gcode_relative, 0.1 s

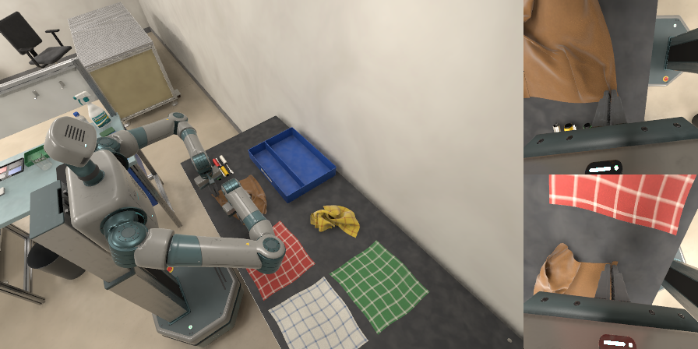R 448 -100 13, 0 0 -100, -99 -11 0, 4. L 399 125 13, 0 0 -100, -99 -14 0, 5. Base. Camera 322 -797 1150, 23 60 -77, 85 -50 -13

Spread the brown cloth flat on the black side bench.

T1 G91 G1 X1.4 Y0.4 Z0.0 A0.0 B0.0 C0.0 S0.0
T2 G91 G1 X1.5 Y0.5 Z0.0 A-0.2 B0.3 C0.1 S0.0
